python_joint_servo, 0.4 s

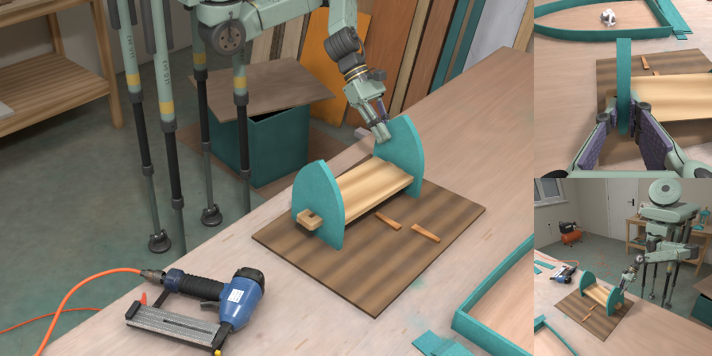R joints -81 103 87 126 116 53 -58, 777 105 138, 73 -2 -68, -3 -100 0, 15. Torso joints 609. Base. Camera 1542 -860 884, -64 49 -59, 62 79 0
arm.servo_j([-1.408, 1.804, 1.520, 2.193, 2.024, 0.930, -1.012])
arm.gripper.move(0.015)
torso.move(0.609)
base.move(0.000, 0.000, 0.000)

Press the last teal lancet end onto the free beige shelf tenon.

arm.servo_j([-1.388, 1.816, 1.512, 2.254, 2.077, 1.002, -1.146])
arm.gripper.move(0.000)
torso.move(0.608)
